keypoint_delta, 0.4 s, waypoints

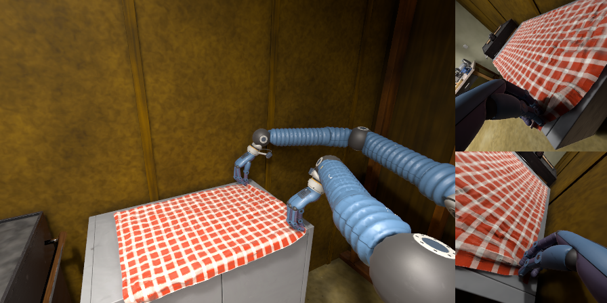R 81 539 1066, 8 100 2, -97 8 -23, 1, tips 15 31 144, 24 46 143, 6 49 143, -11 42 138. L 251 540 726, 8 100 2, 97 -8 23, 0, tips 14 -30 144, 23 -46 143, 6 -45 143, -10 -42 138. Camera 1455, 0 33 94, 100 1 0

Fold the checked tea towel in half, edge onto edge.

R502495501495501498504500500t501516499i498493496m500493497r500501500 L501495500505500500496501498t501483499i498507496m500504498r500499500
